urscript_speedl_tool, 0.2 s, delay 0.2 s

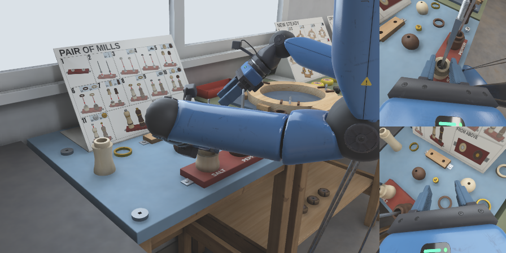R 99 317 999, -71 71 2, 3 0 100, 57. L 42 355 762, 38 57 73, 88 0 -47, 35. Base. Camera 422, 0 38 93, 100 0 0

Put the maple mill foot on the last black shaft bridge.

speedl(in_tool([0.000, 0.000, 0.000, 0.00, 0.00, 0.00]), a=5) # right
rq_move(99) # right
speedl(in_tool([0.000, 0.000, 0.000, 0.00, 0.00, 0.00]), a=5) # left
rq_move(99) # left
set_base([0.000, 0.000, 0.00])
